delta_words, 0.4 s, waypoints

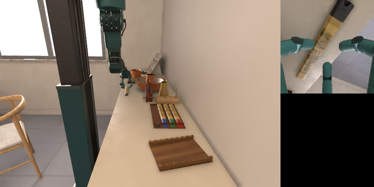R -127 414 1260, -1 100 0, -100 -1 -4, 48, tips 0 -34 143, 27 16 138, -27 16 138. Base. Camera 460, 0 35 94, 100 -1 0

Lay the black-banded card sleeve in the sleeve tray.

R down 5 open 4t500500497i503502501m497502501 B500500500
